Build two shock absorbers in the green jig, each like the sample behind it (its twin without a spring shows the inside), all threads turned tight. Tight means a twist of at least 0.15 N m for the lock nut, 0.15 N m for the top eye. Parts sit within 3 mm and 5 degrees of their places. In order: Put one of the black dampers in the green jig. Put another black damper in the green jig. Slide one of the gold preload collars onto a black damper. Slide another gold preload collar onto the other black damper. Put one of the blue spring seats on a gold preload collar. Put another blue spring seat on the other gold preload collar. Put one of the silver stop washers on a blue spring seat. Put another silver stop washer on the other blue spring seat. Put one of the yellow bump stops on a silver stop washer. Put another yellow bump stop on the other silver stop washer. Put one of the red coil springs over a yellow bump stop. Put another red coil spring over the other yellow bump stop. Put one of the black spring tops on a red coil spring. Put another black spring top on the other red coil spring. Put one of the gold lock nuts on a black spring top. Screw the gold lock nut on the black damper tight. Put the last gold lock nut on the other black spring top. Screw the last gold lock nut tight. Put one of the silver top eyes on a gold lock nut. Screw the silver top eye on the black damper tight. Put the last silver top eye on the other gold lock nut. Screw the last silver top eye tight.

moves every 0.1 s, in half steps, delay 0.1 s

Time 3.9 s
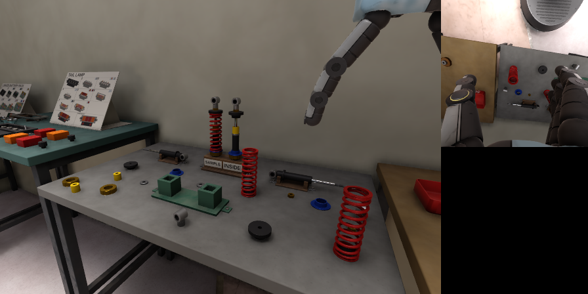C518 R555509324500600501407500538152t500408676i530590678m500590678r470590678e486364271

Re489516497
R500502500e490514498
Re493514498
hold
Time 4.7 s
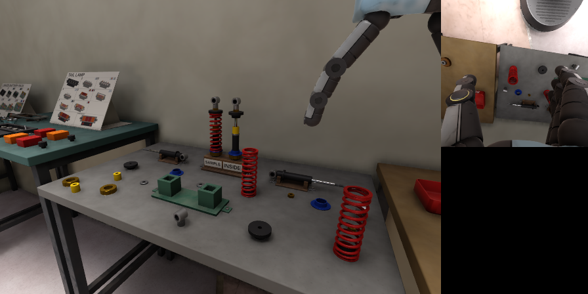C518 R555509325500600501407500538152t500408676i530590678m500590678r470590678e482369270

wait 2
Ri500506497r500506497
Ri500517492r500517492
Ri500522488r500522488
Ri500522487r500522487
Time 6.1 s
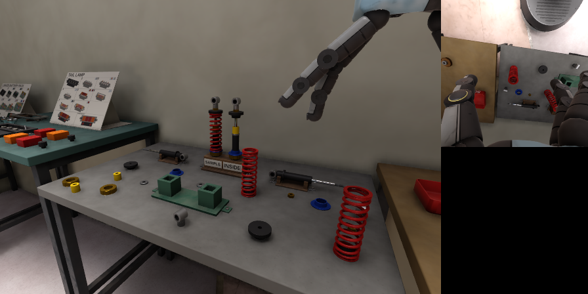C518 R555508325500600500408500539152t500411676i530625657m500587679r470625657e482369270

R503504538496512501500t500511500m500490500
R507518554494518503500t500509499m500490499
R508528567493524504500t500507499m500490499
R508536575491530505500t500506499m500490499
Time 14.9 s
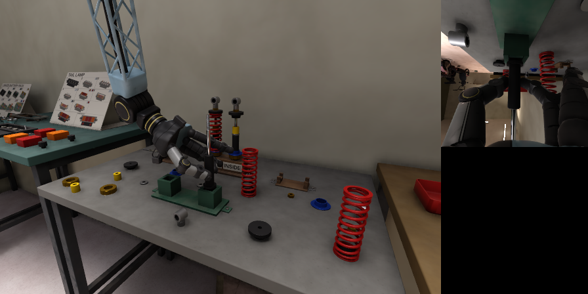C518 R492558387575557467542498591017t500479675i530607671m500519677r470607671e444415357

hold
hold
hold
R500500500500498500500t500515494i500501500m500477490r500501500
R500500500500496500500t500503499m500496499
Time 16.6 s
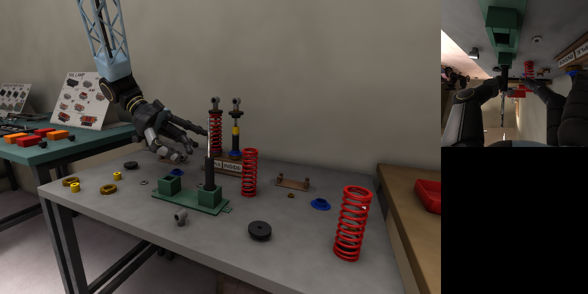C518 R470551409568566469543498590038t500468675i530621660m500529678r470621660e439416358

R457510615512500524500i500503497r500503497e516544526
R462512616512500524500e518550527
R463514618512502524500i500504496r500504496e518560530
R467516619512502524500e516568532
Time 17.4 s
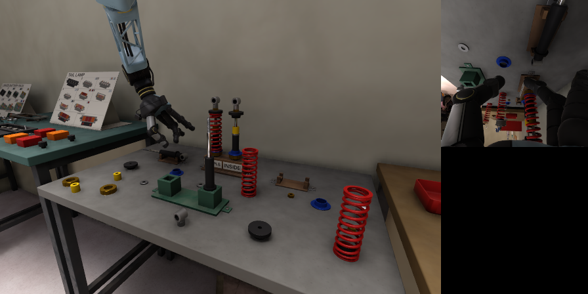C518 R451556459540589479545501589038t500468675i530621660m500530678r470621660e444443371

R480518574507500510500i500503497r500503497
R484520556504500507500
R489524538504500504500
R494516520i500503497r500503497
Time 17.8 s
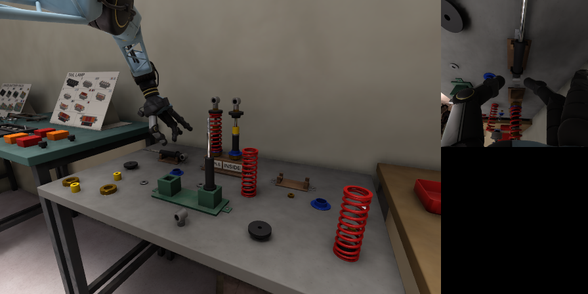C518 R446559475533593482546501589038t500468675i530620661m500530678r470620661e439463377

hold
Ri500503497r500503497
R501500499i500503497r500503497
R501504499i500503497r500506494
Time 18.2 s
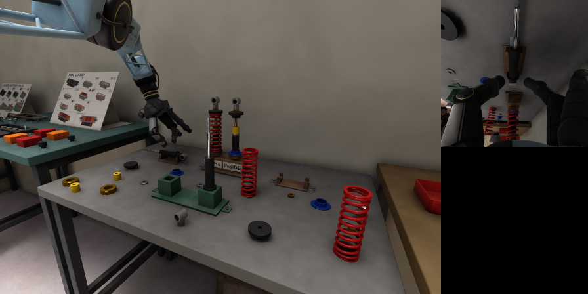C518 R445561477532593483545500589038t500468675i530618662m500530678r470618663e438468378

R500518497i500503497
R500534497501500501500i500504497
R500548497
R500552497
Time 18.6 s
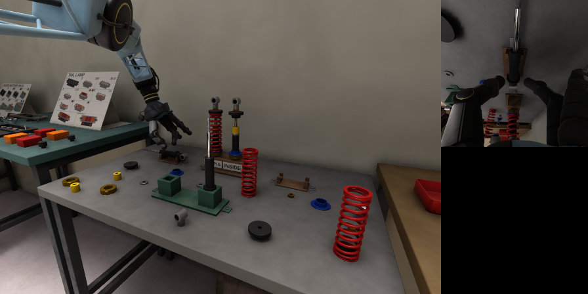C518 R445565477532593484545500589038t500468675i530616664m500530678r470619662e438469378

R499544499i500505496
R500528500t500501500i500505495m500498500
R501514499t500505500m500495500
R500506500t500508500m500492500
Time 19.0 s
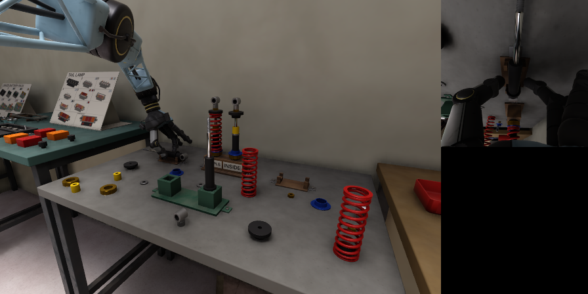C518 R445574477532594484545500589038t500468675i530622660m500529678r470619662e438475378

Rt500511500m500490500
Rt500511500m500489500
Rt500503499i500500501m500495498r500505495
Rt500510496i500496504m500483493r500503498
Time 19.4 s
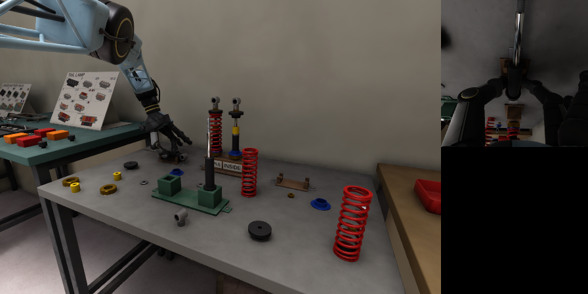C518 R445575477532594484545500589020t500477676i530624657m500521678r470619662e438475378

Rt500519491i500493506m500469484r500499500
Rt500524489i500493506m500464481r500495504
Ri500492506r500492506
Rt500524489i500492506m500463481r500492506
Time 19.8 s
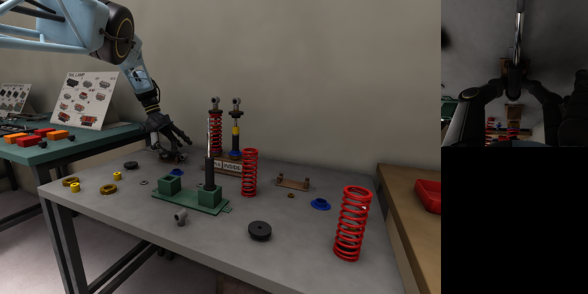C518 R445576477532594484545500589017t500478675i530619662m500519677r470618663e438475378

R500494500i500492506r500492505
Ri500492505r500493505
Ri500492505r500493504
Ri500492505r500494503
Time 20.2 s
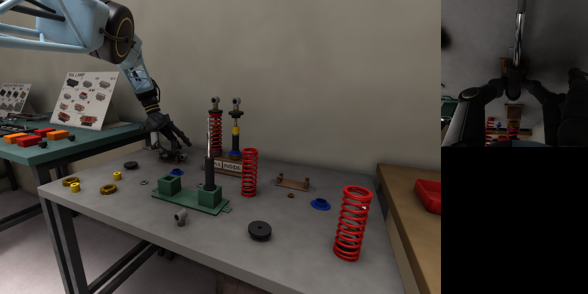C518 R445575477532594484545500589017t500478675i530610669m500518677r470608670e438475378

Ri500492505r500498501
R501496499r500496502
R501486499r500495502
R500468500i500499500r500496502
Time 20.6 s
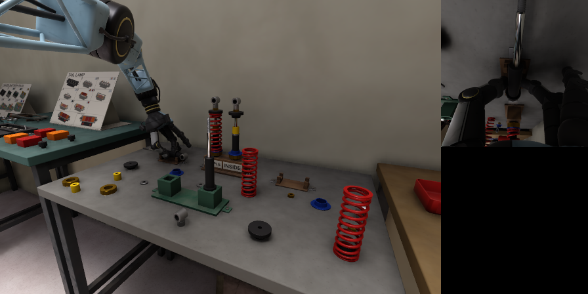C518 R445575477531594484545500589017t500478675i530600674m500518677r470603673e438475378

R500460500500498500500r500496501
R500460497501494501500r500496502
R503466492503486506500i500498501
R506466480504478510500e551410482
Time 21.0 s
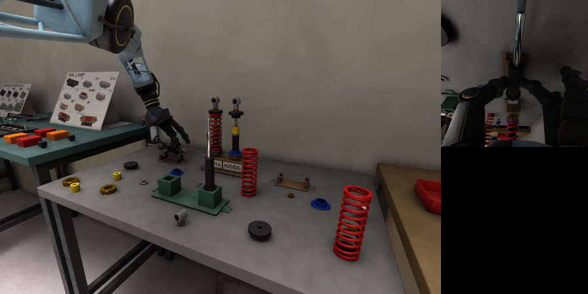C518 R445569477531594485543500590017t500478675i530599675m500518677r470597675e439468378

R506468472505472514500e561400475
R508468465505464520500e574398465
R510470455504454524500e585400455
R514470448502448528500e598412449
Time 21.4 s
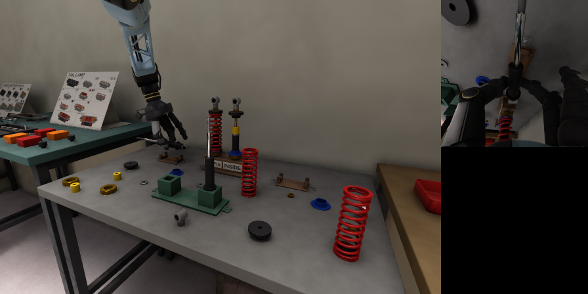C518 R447563471524597495524499597017t500478675i530597676m500519677r470595677e451448372

R514472445499442531500e609438449
R514476448495438532500e614470452
R515478449492436532500
R515480452488436531500
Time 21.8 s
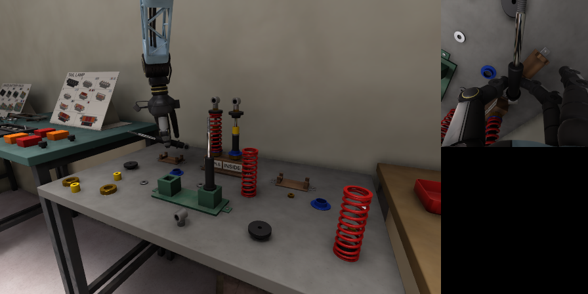C518 R449557460504600501481500598017t500478675i530597676m500519677r470595677e473433362

R515482455482436531500
R514486459479438531500
R514486459477438528500
R511486459474436522500e519564515
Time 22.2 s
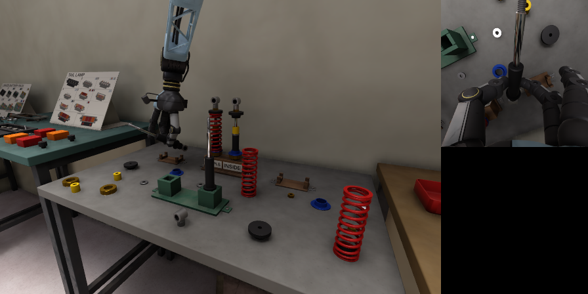C518 R451554450485598488437500578017t500478675i530597676m500518677r470595677e490439357

R509488461471436519500
R509490461468436516500
R507488461467436512500
R505488459466436508500
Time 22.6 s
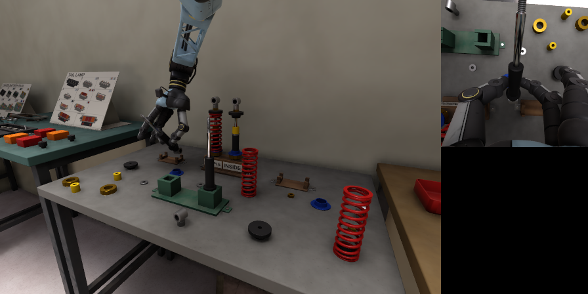C518 R454551441483591461408499540017t500478675i530597676m500519677r470595677e491451361

R504488458465436503500
R503488456465436498500
R501486455465434495500e420500529
R503486453466434491500e406470523
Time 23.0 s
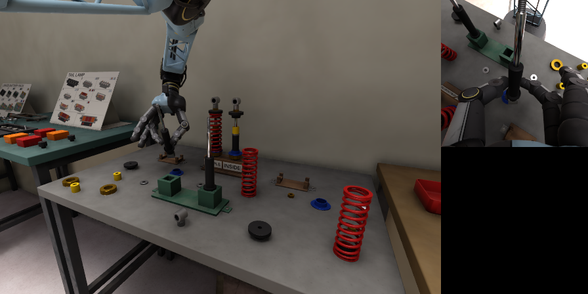C518 R455548431504578438400500493017t500478675i530597676m500519677r470595677e480457368

R501484452468434486500e395450517
R503484448468434484500e389438508
R501484443469436479500e384426497
R503482439475436477500e389420487
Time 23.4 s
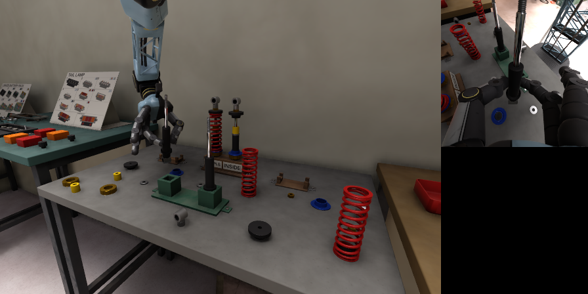C518 R457545420542561432415500447017t500478675i530597676m500519677r470595677e460447371

R504482435478440477500e413428481
R506488439482448478500
R505500456489464483500
R502506473493478490500
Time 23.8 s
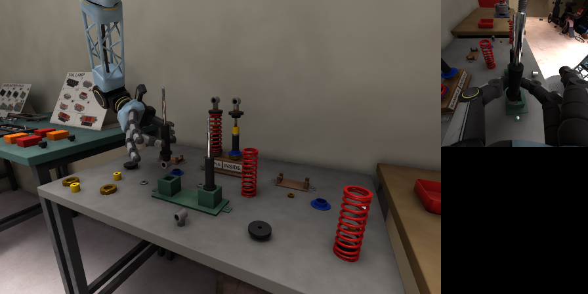C518 R459542407576541450446500416017t500478675i530597676m500519677r470595677e442432367

R500504489496490496500
R500500497
hold
hold
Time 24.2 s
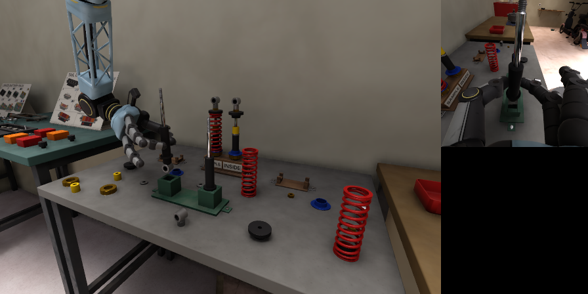C518 R460543404583536458455500411017t500478675i530597676m500519677r470595677e439431367

hold
hold
R499500499
hold
hold
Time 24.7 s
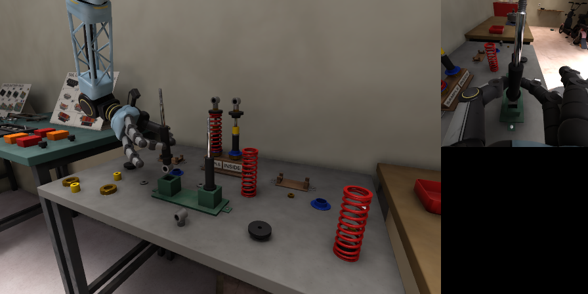C518 R460543404583536457454500411017t500478675i530597676m500519677r470595677e439431367

R504510499500508500500
R507520499499514501500
R507524502499512501500
R503518500
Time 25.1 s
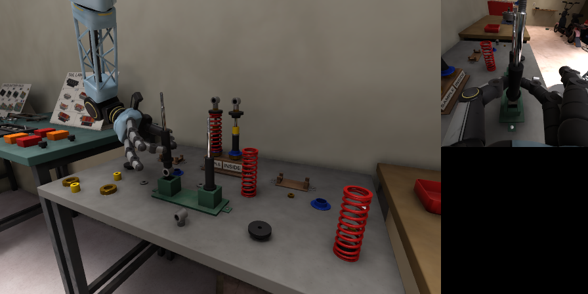C518 R461546404580536452449499414017t500478675i530597676m500519677r470595677e440434368

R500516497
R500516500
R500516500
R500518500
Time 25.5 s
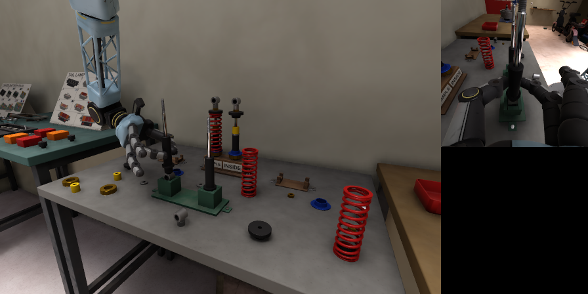C518 R461550404579536451448499415010t500481674i530597676m500514676r470595677e440438370

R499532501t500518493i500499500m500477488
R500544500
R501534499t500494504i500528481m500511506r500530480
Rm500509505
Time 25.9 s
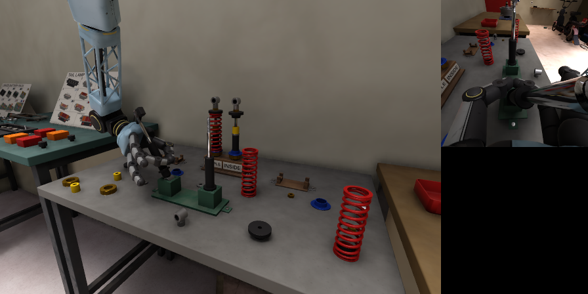C518 R461557404579536451448499415000t500487673i530597676m500504673r470595676e439443372

Rt500503499i500519487m500496499r500520487
R500500500500500500500t500499501i500508493m500505502r500509493
Rt500498501m500506502
Rt500493502m500512503
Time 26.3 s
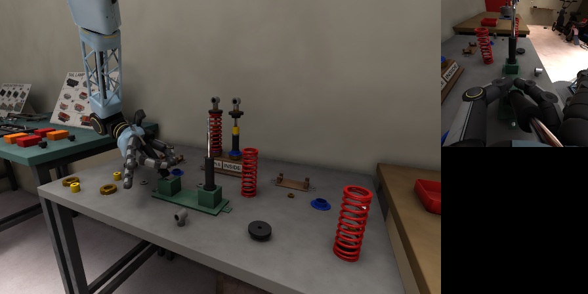C518 R461558404579536451448499415001t500485674i530622659m500509676r470624658e439444372

Rt500490501m500512501
Rt500488500m500512500
Rt500488500m500512500
Rt500490500m500510500
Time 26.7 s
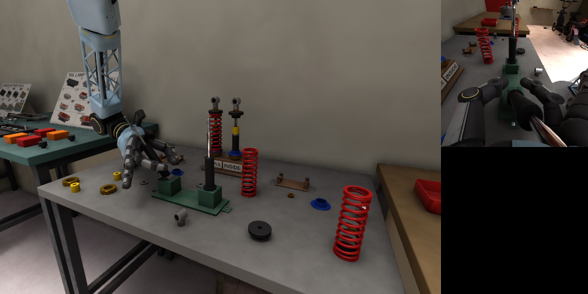C518 R461558404579536451448499415025t500475676i530624657m500524678r470625657e439444372

hold
Rm500503500
hold
hold
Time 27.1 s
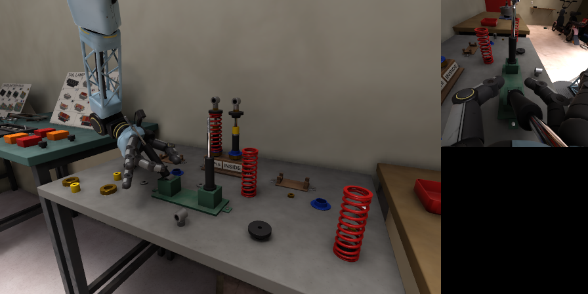C518 R461558404579536451448499415041t500467676i530624657m500531678r470625657e439444372

hold
R497494500
R491486503
R483482505503498503500
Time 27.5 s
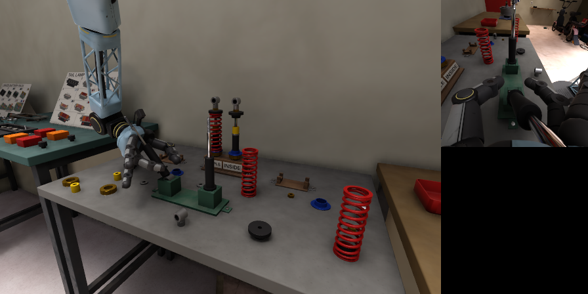C518 R460557404579536451448499415041t500467676i530624657m500531678r470625657e439444372

R477484508507498507500
R474486508510498510500
R474488508512498513500
R474492508514496514500
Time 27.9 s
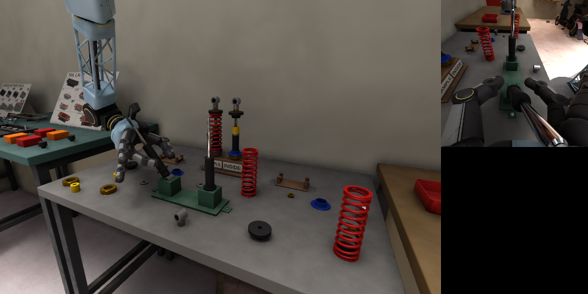C518 R455554406578543454449501414041t500467676i530624657m500531678r470625657e438439370

R474498508515496516500
R479502507514496514500
R484504504512496513500
R491504503508498509500
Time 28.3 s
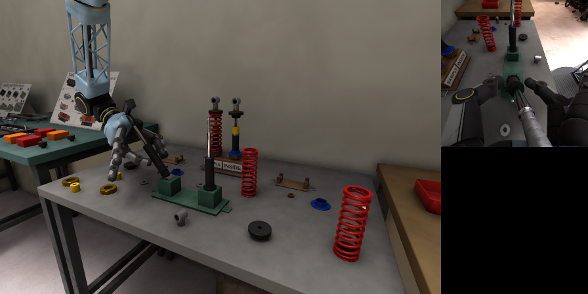C518 R450554407574555461451504413041t500467676i530624657m500531678r470625657e439432367

hold
hold
hold
R504496499499500499500
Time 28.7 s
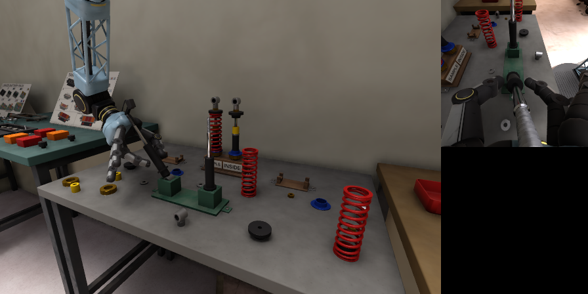C518 R449555408573558463452505413041t500467676i530624657m500531678r470625657e440430366

R506496497497500494500t500501500m500499500
Rt500505500m500495500
R501500499t500508500m500492500
Rt500511500m500489500
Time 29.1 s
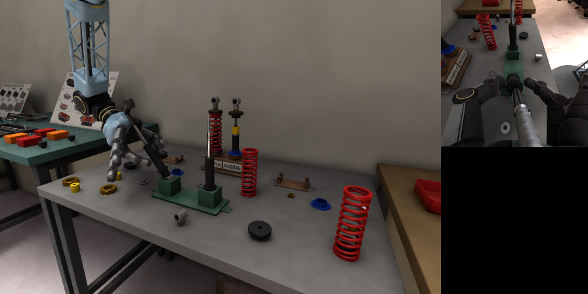C518 R450554407574555462452505413037t500469676i530624657m500529678r470625657e439431367

Rt500512500m500488500
Rt500502499m500497499
Rt500509496i500497503m500486494r500497502
Rt500518492i500494505m500472486r500494505
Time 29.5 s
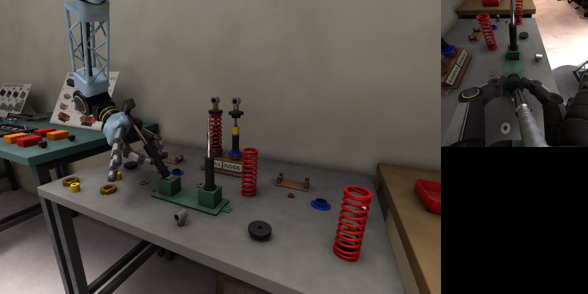C518 R450554407574555462452506413022t500476676i530624657m500521678r470625657e439431367

Rt500525489i500493506m500464481r500492506
Ri500492506m500466482r500492506
Rt500525489i500492506m500465482r500492506
Ri500492506r500492505
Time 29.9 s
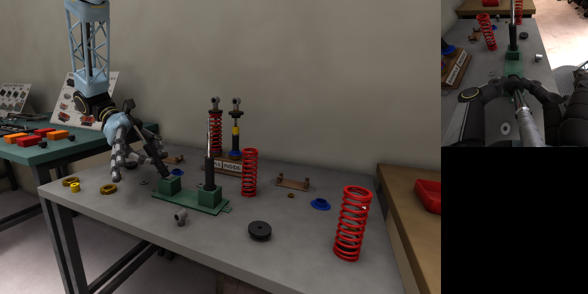C518 R450555407574555462452505413018t500478675i530616663m500519677r470616664e439431367

Ri500492505r500492505
Ri500492505r500492505
Ri500492505r500492505
Ri500492505r500492505
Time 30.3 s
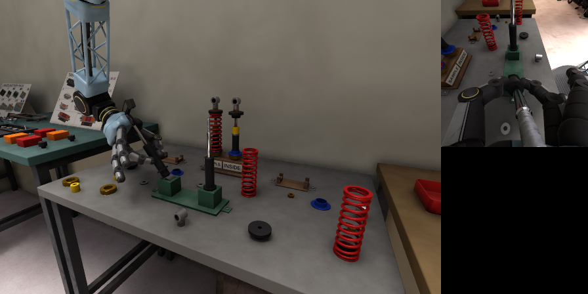C518 R450555407574555462452506413018t500478675i530607670m500519677r470606670e439431367

Ri500492504r500491504
R500498500501500501500i500493504r500493503
R504496499503500509500
R510492496505500514500i500496502r500498501
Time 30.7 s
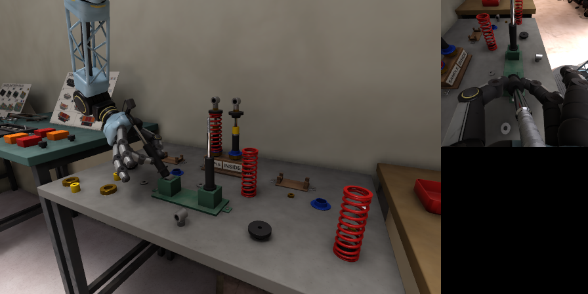C518 R450555407574556463452506413018t500478675i530598675m500519677r470596675e440431367

R516488493508500523500
R520486492511500529500
R521484491512500530500
R521486491512500530500
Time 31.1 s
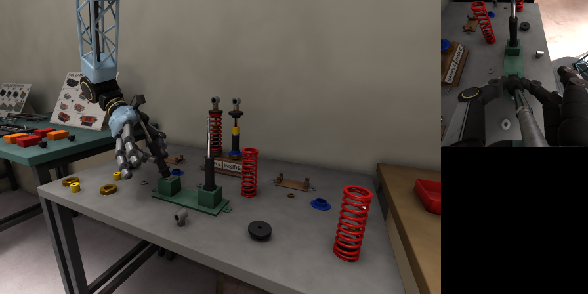C518 R454553406563570467451503413017t500478675i530594677m500519677r470595676e448422361

R521488491511500529500e572456457
R523490492509500530500e572462457
R524492491509500530500
R523494492511500529500
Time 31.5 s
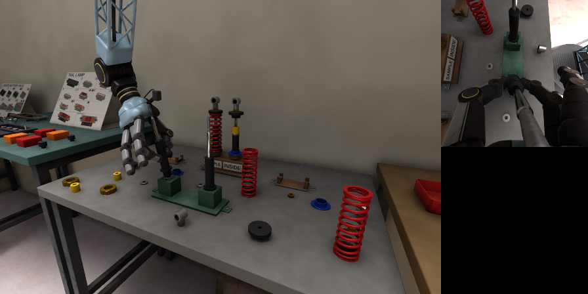C518 R458551404547584473451499413017t500478675i530594677m500519677r470595676e463412352

R520496492509502524500
R514496495507502519500
R507498496503500511500
R501498499
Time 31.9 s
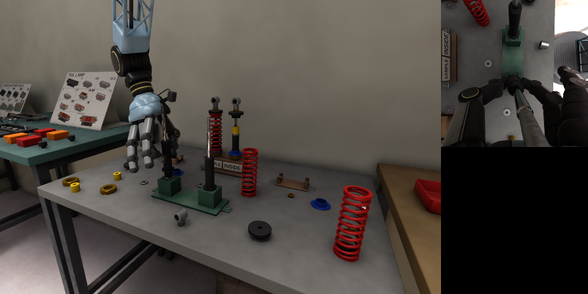C518 R461551403532592478451497413017t500478675i530594677m500519677r470595676e474407344

hold
hold
R500504500499500499500
R500510503496500498500
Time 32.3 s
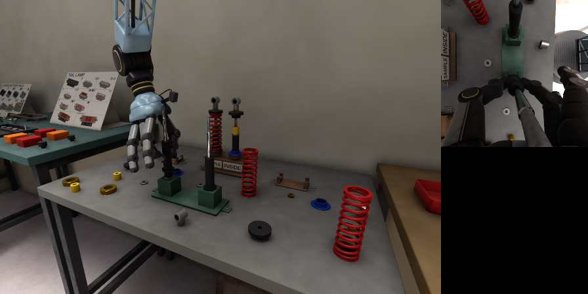C518 R461551403532592478451496413017t500478675i530594677m500519677r470595676e475407343

R499514501
R500514500
R500512500
R500512500
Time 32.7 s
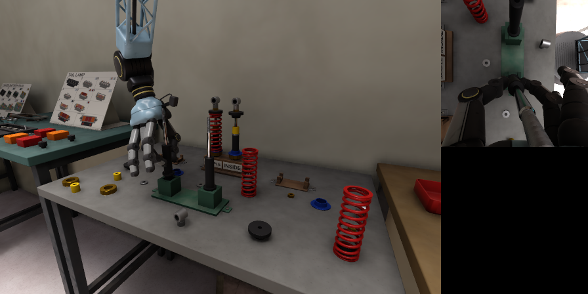C518 R461555403532592477451495413017t500478675i530594677m500519677r470595676e475409346

R500512500
R500512500
hold
hold
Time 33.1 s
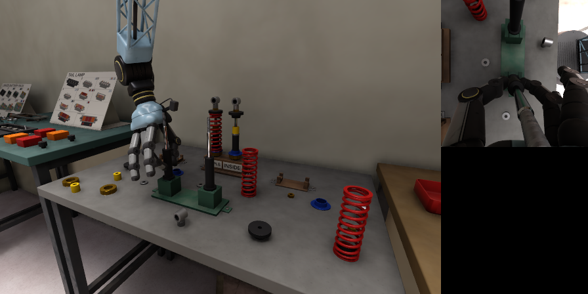C518 R461558403532592477451495413017t500478675i530594677m500519677r470595676e475411347

R499498499
hold
hold
hold
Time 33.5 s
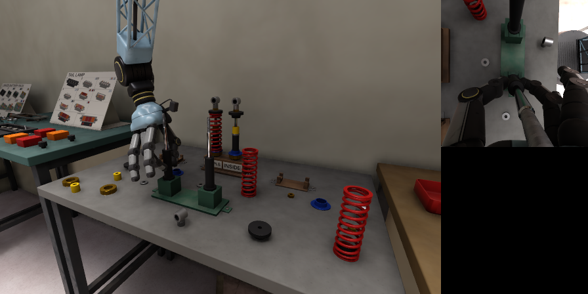C518 R461558403532592477451495413017t500478675i530594677m500519677r470595676e475411347

R501500499t500514495i500502499m500476490r500501500
Rt500500504i500510495m500491500r500509496
Rt500466509i500517491m500529508r500517491
Rt500441505i500523485m500552507r500521487
Rt500441499i500521485m500558501r500520486
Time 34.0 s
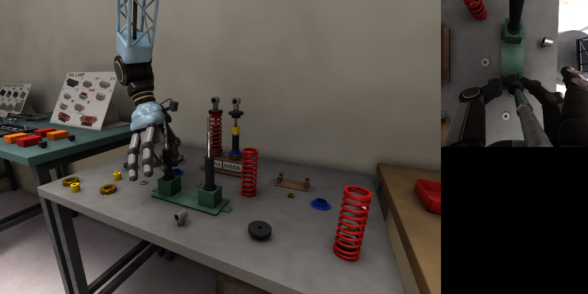C518 R461558403532592477451495413027t500472679i530603672m500522680r470603672e475411347

Rt500456493m500539496r500515489
Ri500507494m500527493
Rt500487495m500516495
Rt500493497i500501499
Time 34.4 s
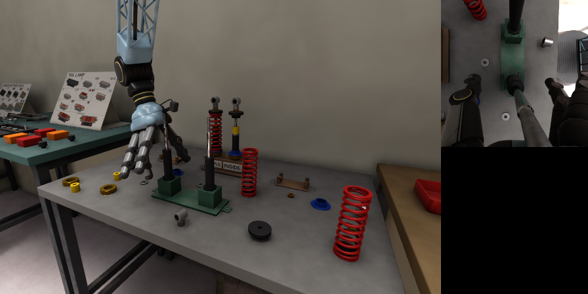C518 R461558403532592477451495413144t500413679i530624658m500581681r470624657e475411347

R499492501t500500498m500499498
R493482504t500505499m500494499
R488470508t500509500m500490500
R487460510t500510500m500490500
